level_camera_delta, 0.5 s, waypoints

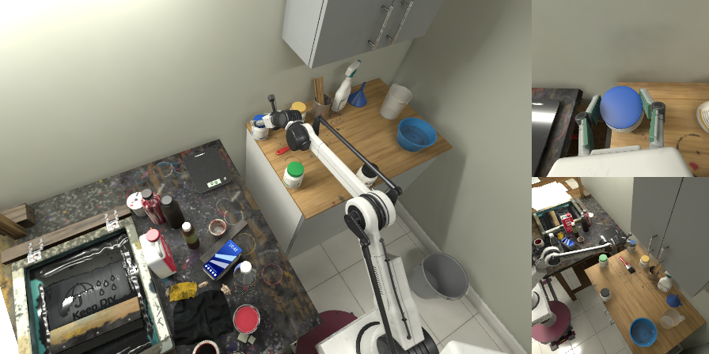R 42 1002 964, -47 66 59, 78 0 63, 69. Base. Camera 1101, 6 84 54, 100 -7 0

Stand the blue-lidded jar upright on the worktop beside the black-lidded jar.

R501467500500500500490 B500500500
